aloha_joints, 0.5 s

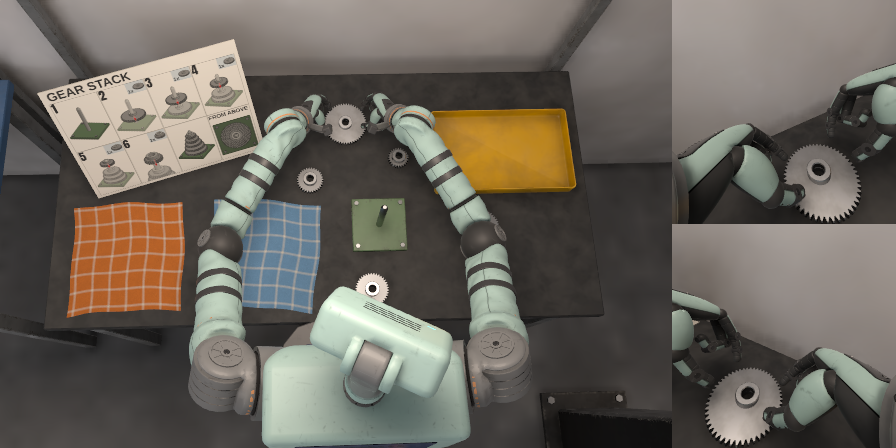R joints 60 20 -29 61 59 -62 58, 684 -47 61, 0 50 -87, 100 -1 0, 20, tips 11 17 104, 12 62 105, 5 37 56. L joints 61 20 -31 60 59 -60 58, 684 36 61, 0 -50 -87, -100 0 0, 22, tips 11 -16 104, 12 -65 105, 5 -37 57. Torso joints 226. Base. Camera 43 64 1399, 27 -3 -96, -3 -100 2
[1.073, 0.342, -0.543, 1.050, 1.035, -1.054, 1.020, 0.27, 0.011, -0.016, 0.104, 0.012, -0.065, 0.105, 0.005, -0.037, 0.057, 1.055, 0.346, -0.503, 1.064, 1.032, -1.082, 1.010, 0.24, 0.011, 0.017, 0.104, 0.012, 0.062, 0.105, 0.005, 0.037, 0.056, 0.226, 0.000, 0.000, 0.000]

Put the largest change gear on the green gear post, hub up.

[1.025, 0.384, -0.537, 1.280, 1.029, -1.213, 1.194, 0.30, 0.012, -0.014, 0.104, 0.013, -0.064, 0.105, 0.005, -0.037, 0.062, 0.985, 0.418, -0.485, 1.315, 1.057, -1.240, 1.160, 0.30, 0.013, 0.014, 0.104, 0.013, 0.065, 0.105, 0.005, 0.037, 0.062, 0.226, 0.000, 0.000, 0.000]
